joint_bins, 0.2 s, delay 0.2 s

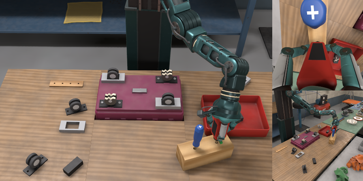R joints -37 47 50 -28 -69 -132, 578 318 138, 0 0 -100, -99 12 0, 35, tips 0 -30 151, 25 15 151, -16 9 151. Torso joints 803. Base. Camera 1345 131 1096, -69 -10 -72, -13 99 -1

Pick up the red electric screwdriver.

128 128 135 129 122 125 55 128 128 128 128 128 128 128 128 128 128 128 128 128
